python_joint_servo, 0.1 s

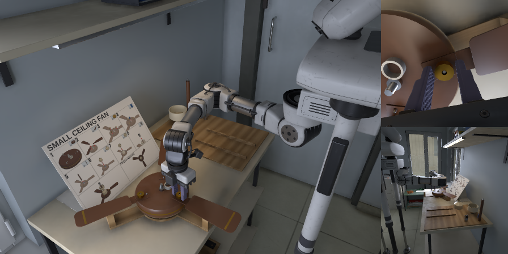R joints 18 88 -87 124 -90 94 -157, 528 279 892, 0 0 -100, -99 12 0, 30. Torso joints 623. Base. Camera 102 836 1624, 46 -69 -55, -84 -54 -2
arm.servo_j([0.307, 1.536, -1.519, 2.161, -1.574, 1.636, -2.742])
arm.gripper.move(0.030)
torso.move(0.623)
base.move(0.000, 0.000, 0.000)

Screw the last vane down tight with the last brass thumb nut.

arm.servo_j([0.307, 1.538, -1.521, 2.161, -1.572, 1.635, -2.864])
arm.gripper.move(0.000)
